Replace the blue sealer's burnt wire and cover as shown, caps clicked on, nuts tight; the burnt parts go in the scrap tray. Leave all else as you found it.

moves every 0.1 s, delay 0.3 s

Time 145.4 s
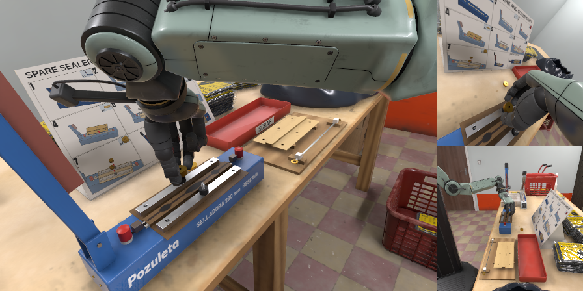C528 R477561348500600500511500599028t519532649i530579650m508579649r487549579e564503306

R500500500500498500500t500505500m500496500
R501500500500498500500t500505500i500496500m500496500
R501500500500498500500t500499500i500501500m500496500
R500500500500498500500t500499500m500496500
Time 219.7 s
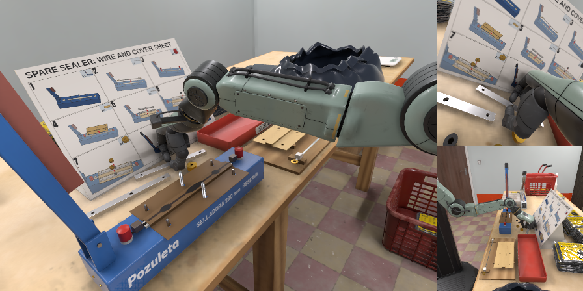C528 R464586390485599498447494585003t523541629i524573631m508554575r487552567e568533326

Rm500500506r500498505
Rm500499505r500498505
hold
Rm500500502
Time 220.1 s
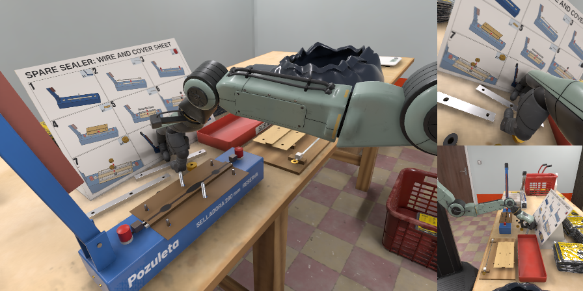C528 R464586390485599498447494585012t523535629i523579631m508553584r487550575e568533326

hold
hold
R500490500
R500479500
R500467500
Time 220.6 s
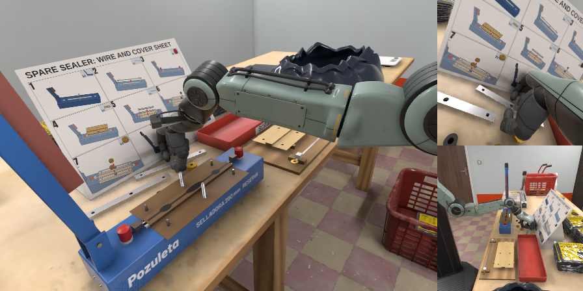C528 R464586390485599498447494585013t523534629i523579631m508553589r487548579e568533326

R500460500
R500457500
R502458499499499499500
R505462496500497498500
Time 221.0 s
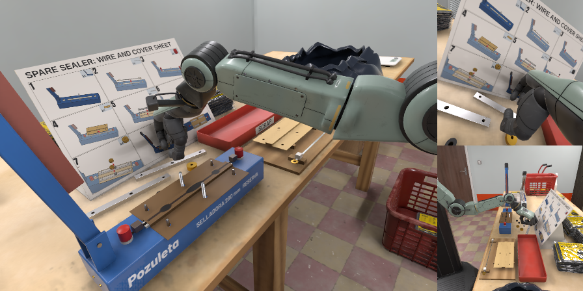C528 R464575390485599498447494585013t523534629i523579631m508553590r487548579e567533327

R510467492501495497500
R516476485501492496500
R522484479501489494500
R526490477502487493500
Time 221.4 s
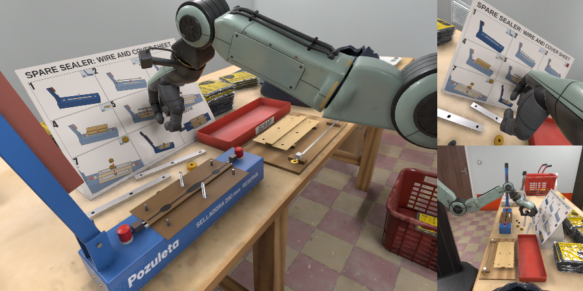C528 R466557389486599498445494583013t523534629i523579631m508553590r487548579e565531328

R526495477502487493500
R522498481501490494500
R516498486500493495500
R508499492500496497500
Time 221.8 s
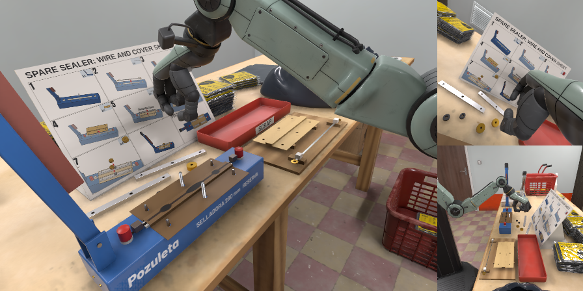C528 R476551380494600500431496573013t523534629i523579631m508553590r487548579e569534325

R502500498
hold
hold
hold
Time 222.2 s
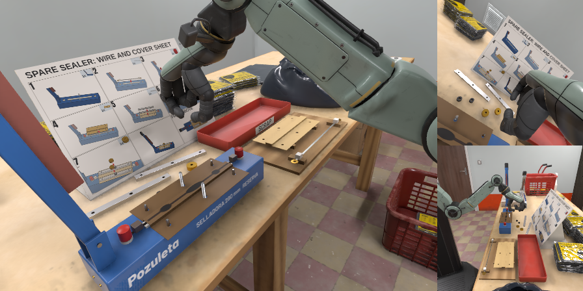C528 R481550374500600501425499566013t523534629i523579631m508553590r487548579e573537323

Rt500497505i499504507m500500505r500500501
Rt500484516i499518517m499503523r500498516
Rt501472520i502535519m497527549r498513546
Rt500461513i503535510m497564552r497547562
Rt499470503i505525500m499561533r496576546
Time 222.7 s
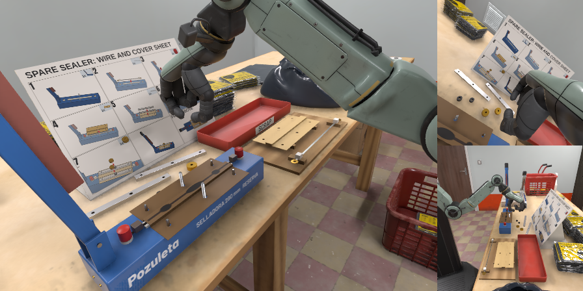C528 R481550374500600500425500566014t523533630i523580633m508552591r487548580e572537323

Rt497484499m500544510r499556519
Rt497493498m500519500r501528501
Rr501513498
hold
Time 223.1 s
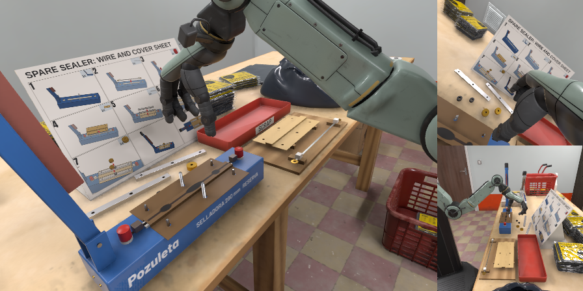C528 R481550374500600500425500566101t523494649i525620650m505607650r484591645e572537323

R501501495
R501502486499499501500
R501504475498499502500
R501506465497500503500
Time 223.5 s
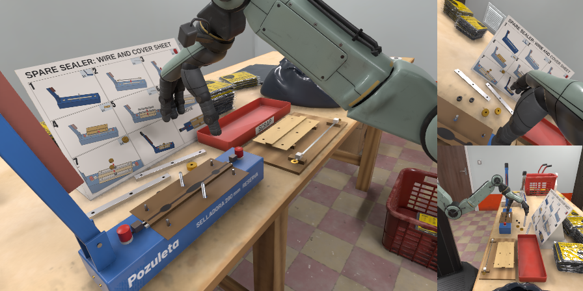C528 R481550374500600500425500566115t520487647i527625649m505625650r484625646e572537323

R501506459497500504500
R501507455497500504500
R501508456496500504500
R501509460496500503500
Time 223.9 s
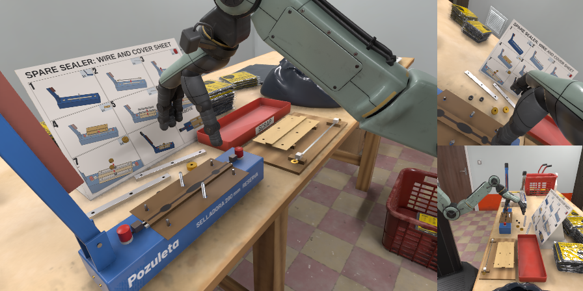C528 R481552364497600498425499566115t520487647i527625649m505626650r484626645e576539318

R501511471497500502500
R500514485
R500512494499500501500
hold
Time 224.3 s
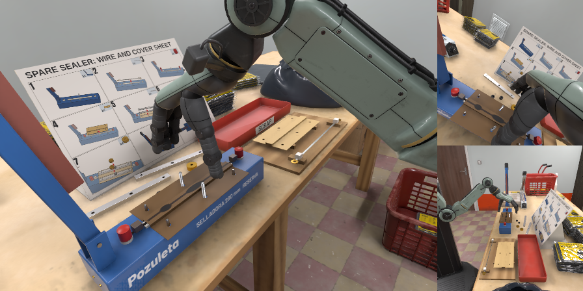C528 R481555345491599493425498566115t520487647i527625649m505626650r484626645e582544310

R500501500
hold
hold
hold
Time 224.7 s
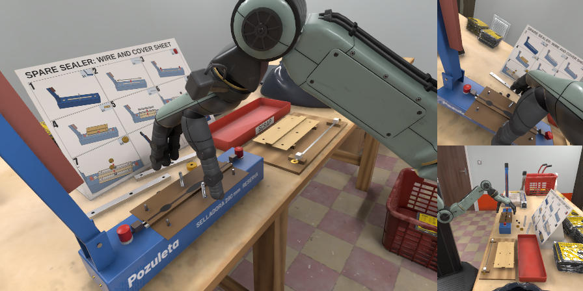C528 R481560341489599492425497566115t520487647i527625649m505626650r484626645e585545308

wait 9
R501507500
R501515500
R500517500500499500500
R500515500
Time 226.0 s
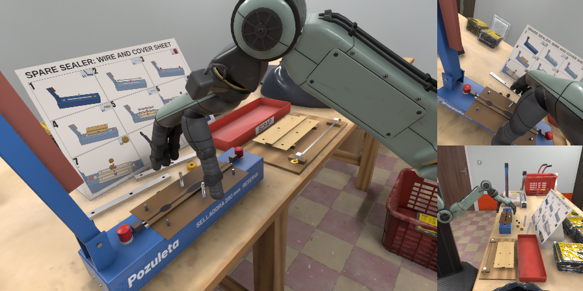C528 R481560341489599492425497566115t520487647i527625649m505626650r484626645e585545308

R500513500
R500512500
R501512500
R501511500
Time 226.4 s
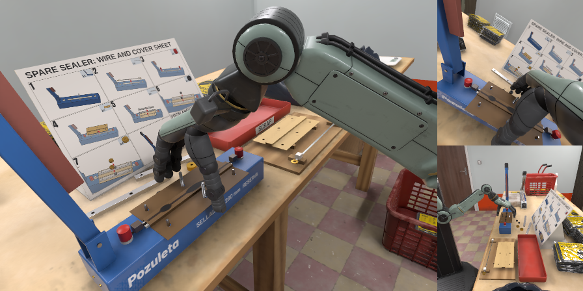C528 R481567341490599492425498566115t520487647i527625649m505626650r484626645e588546307

R500506500
R500502500
hold
hold
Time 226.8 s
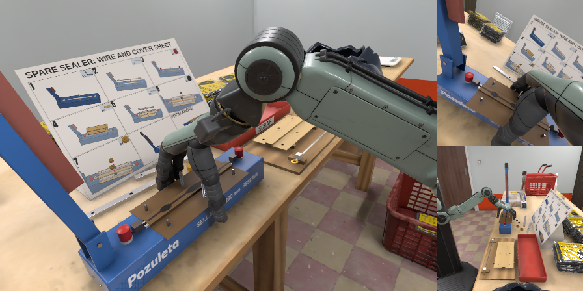C528 R481572341490599492425498566115t520487647i527625649m505626650r484626645e590547307

Rt500504501i500497501m500499500r500499500
Rt500509501i500493501m500495500r500496500
Rt500509501r500495500
Rt500506500i500495500m500495500r500495500
Rt500505500i501496500m500495500r500495500
Rt499506500i501500500m500495500r500495500
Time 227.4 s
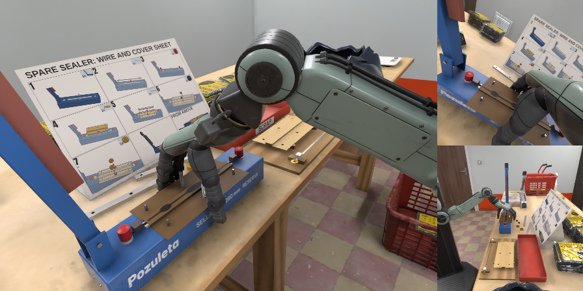C528 R481572341489599492425498566112t520491648i527621650m505624650r484625645e590547306

Rt499506500i500501500m500495500r500495500
Rt500506500m500495500r500495500
Rt500501500m500495500r500495500
Rm500495500r500495500
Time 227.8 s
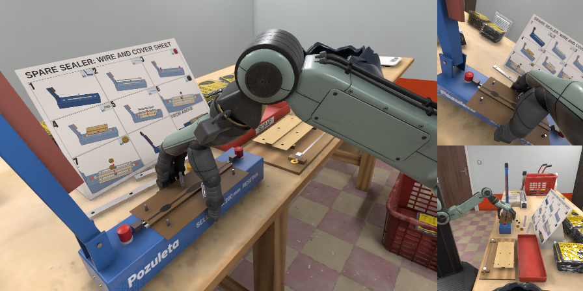C528 R481572341490599492425498566098t520500649i527617650m505617650r484618645e590547307

Rm500495500r499500500
Rm500495500r500501500
Rt500504500i500498500m500499500r500499500
Rt500513501i500493501m500498500
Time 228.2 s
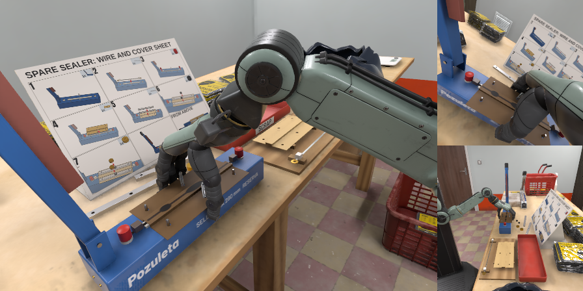C528 R481572341490599492425498566093t519502648i527618650m505611650r484613645e590547306

Rt501522500i500489502m500495500r500497500
Rt501525500i500487502m500493500r500496500
Rt501522499i500486502m500492500r500495501
Rt501522499i500484502m500491500
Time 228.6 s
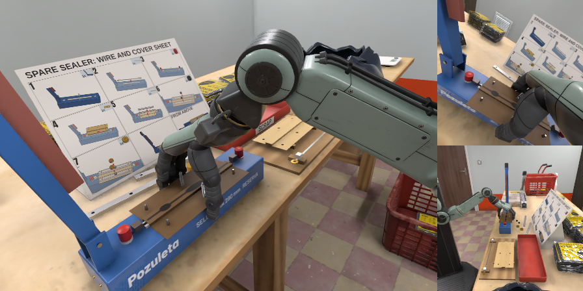C528 R481572341489599492425498566089t520505649i527617650m505610650r484613645e590547307

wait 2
R500496499
R500492499
R500491500
R501490500
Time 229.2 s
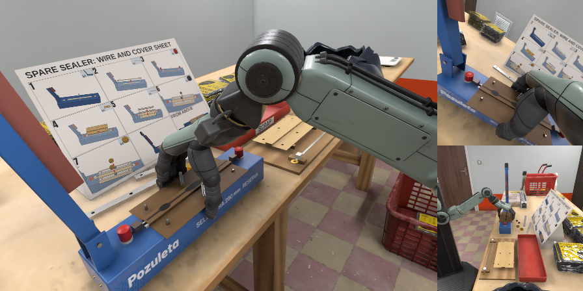C528 R481572341489599492424497565086t520507649i527616650m505608650r484611646e590547306

R501490500
R500490500
R500491500
R500493500t500522499m501496499
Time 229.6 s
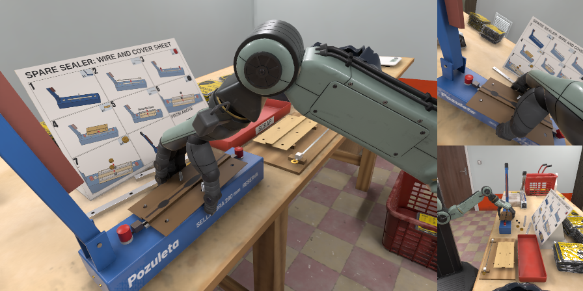C528 R481569341490599492424498565086t520507649i528616650m505608650r484611646e589547307

R500495500
hold
hold
hold
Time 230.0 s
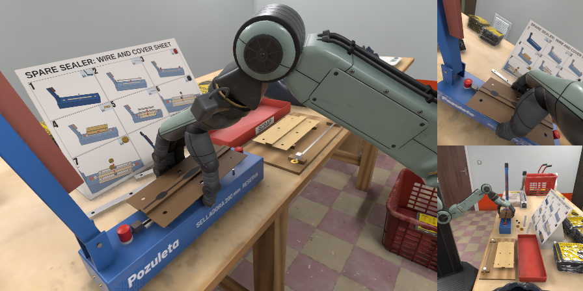C528 R481565341489599492425497566084t520507649i528616650m505605650r484610646e588546307

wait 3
R501491501
R501482504
R503478512501500501500
R507481521502500501500
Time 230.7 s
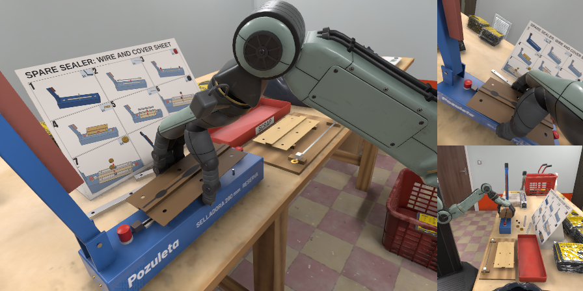C528 R481565341490599492425498566084t520507649i528616650m505606649r484610646e588546307

R510488533502500502500
R513494543502500503500
R515498548502500503500
R515500548503500503500
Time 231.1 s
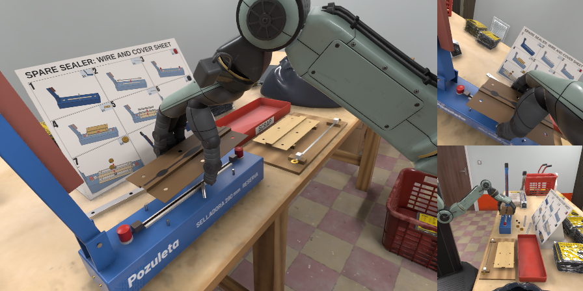C528 R483557346488599493425496566084t520507649i528616650m505606649r484610646e586545310

R514500548503500503500
R514500548503500503500
R514499548503500503500
R515500548503501503500
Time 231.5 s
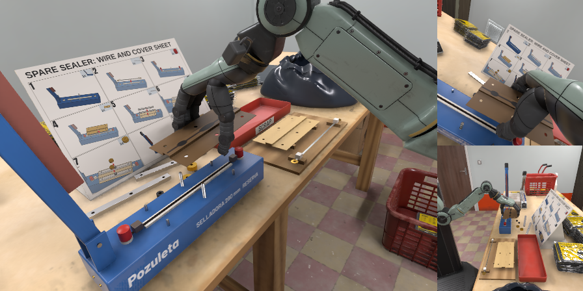C528 R489555366484599496425490565084t520508649i528616650m506606649r484610646e589545315

R515500548504501504500
R515500548504500504500
R514499548503500503500
R514499548503500503500i498484501m500496500r501497500
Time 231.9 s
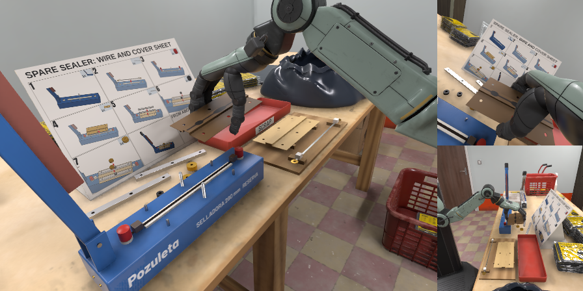C528 R495555388480598500425484565084t520508649i528616650m506606649r484610646e591544322

R515500548503500503500
R515500548503501503500
R515500547503501503500
R514502545503500503500
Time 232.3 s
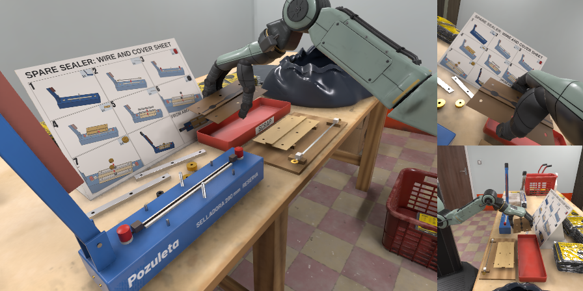C528 R502555409475597504426478563084t520507649i527616650m505606649r484610646e592542331

R510509536503500503500
R507516525
R504519513502501501500
R502518505
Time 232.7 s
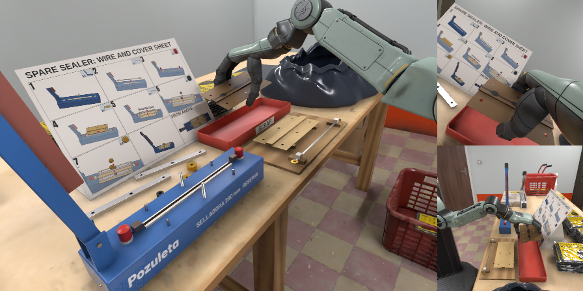C528 R509555430471595508427472562084t520507649i526616650m505605649r484610646e593538341

R501511501
hold
hold
R500500499
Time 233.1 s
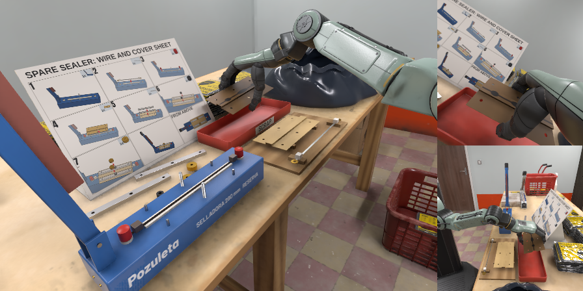C528 R511563438469594510428469562084t520507649i526616650m505605649r484610646e594537343

hold
hold
Ri500485502r500497500
R500500500
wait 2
R499508500
R498516500
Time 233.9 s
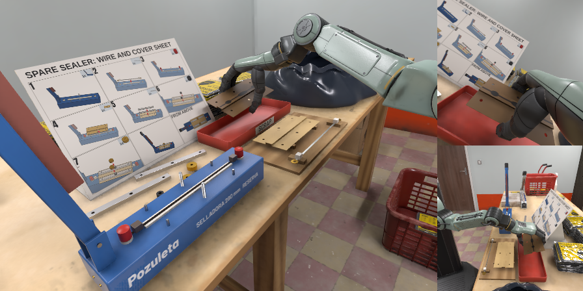C528 R511564438469594511428469562084t520508649i527616650m505605649r484609645e594538343

R498518499
R499515500500501501500
R500513500
R500511500
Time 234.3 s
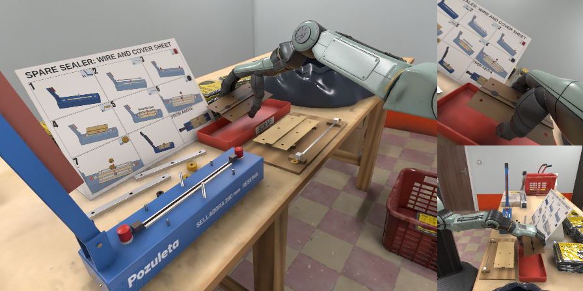C528 R510568438469594510428469562084t520508649i527616650m505606649r484610645e594538343

R500510500
R500510500
R500506500
hold
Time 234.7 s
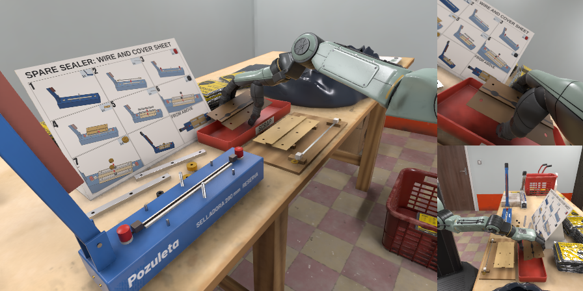C528 R510574438468594511429469563084t520508649i527616650m505606649r484610645e595538342

hold
R501500500t500516500i500488502m500497500
Rt500506500i500496501m500499500r500499500
R500500500t500499500i499500500m500501500r500501500
Ri500501500
Rm500501500r500501500
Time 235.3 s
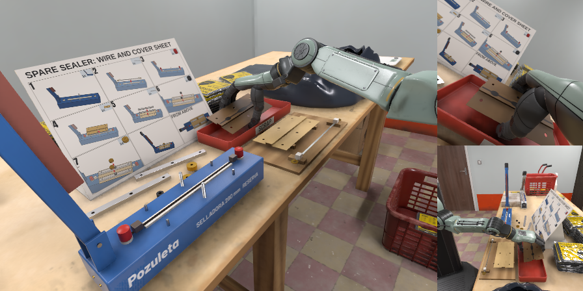C528 R510576438468594511429469563085t520507649i527616650m505606650r484610645e595538342

Rt500501500i500501500m500501500r500501500
Rt500499500i500502500m500503500r500504500
Rt500492500i500502501m500509500r500508500
Rt500488500i500506500m500512500
Ri500503500m500508500r500503500
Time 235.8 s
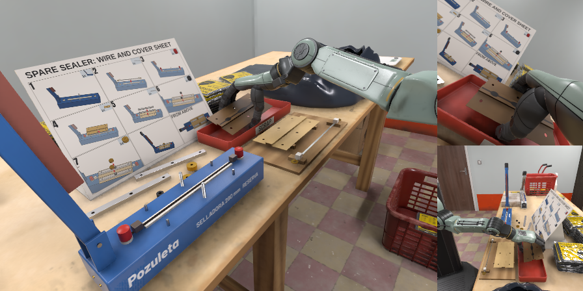C528 R510576438468594511429469563090t520504648i527619649m505608650r484611645e595538342

Rt500493500m500502500
Rt500496499i500498500
Ri500498500
Ri500497500m500499500
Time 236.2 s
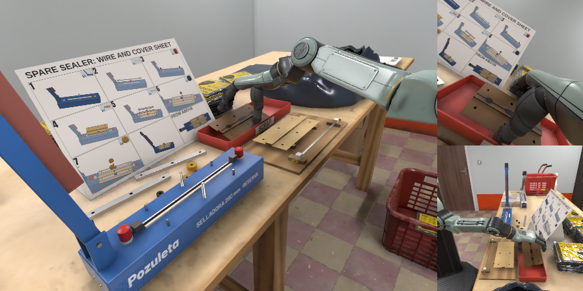C528 R510576438468594511429469563108t519494649i527624649m505619650r484618645e595538342

hold
Rt500499500i500498500
Rt500500501i500498500
Ri500498500
Rt500501500
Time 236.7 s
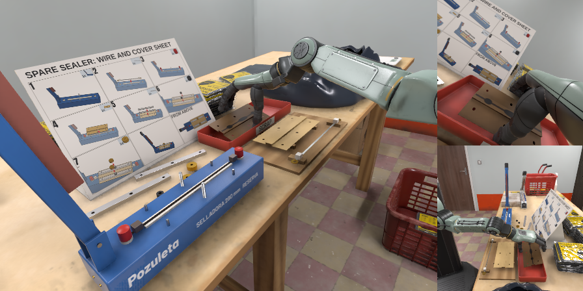C528 R510576438468594511429469563108t519492648i527620650m505618650r484618645e595538342

hold
Rt500501499
R500500500t500502499
R500492500
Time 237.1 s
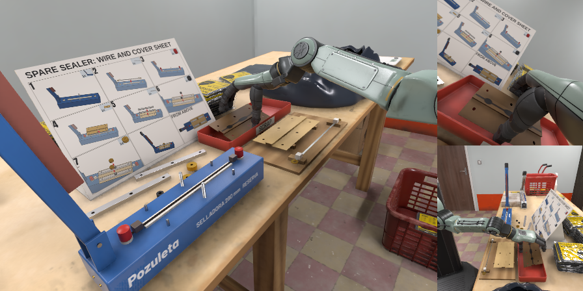C528 R510576438468594511429469563106t519493649i527618650m505618650r484618645e595538342

R500482500500500500500t500501500
R500475500500500498500
R499473500499500496500t500500501
R498473500497500492500
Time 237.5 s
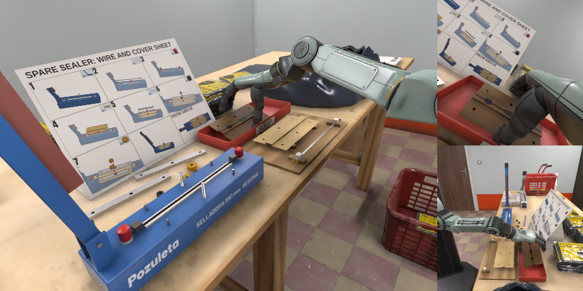C528 R510575438468594510429469563104t519495648i527618650m505618650r484618646e595538342

R497473501495500487500
R496473501495501485500
R497475501496501485500
R498480501496500487500
